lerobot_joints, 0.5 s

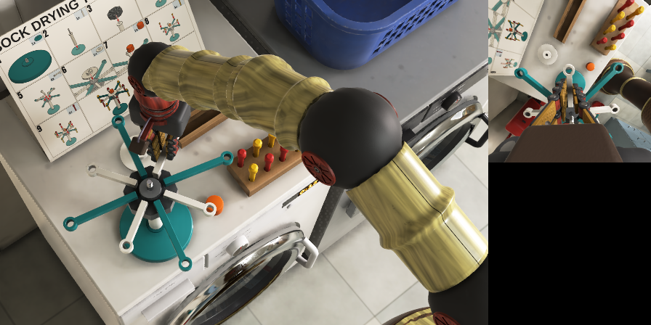R joints 6 29 30 74 0 47 65, 684 -68 234, -1 0 -100, -94 -33 1, 11. Torso joints 410. Base. Camera 253 343 1496, 22 -35 -91, -78 -62 5
{"j1.pos": 6.1, "j2.pos": 29.0, "j3.pos": 29.6, "j4.pos": 74.4, "j5.pos": 0.1, "j6.pos": 47.1, "j7.pos": 64.7, "grip.pos": 8, "t1.pos": 409.6, "forward.pos": 0.0, "left.pos": 0.0, "turn_left.pos": 0.0}

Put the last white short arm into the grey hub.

{"j1.pos": 6.1, "j2.pos": 29.6, "j3.pos": 30.0, "j4.pos": 74.3, "j5.pos": 0.2, "j6.pos": 46.2, "j7.pos": 64.7, "grip.pos": 0, "t1.pos": 409.6, "forward.pos": 0.2, "left.pos": 0.0, "turn_left.pos": 0.0}
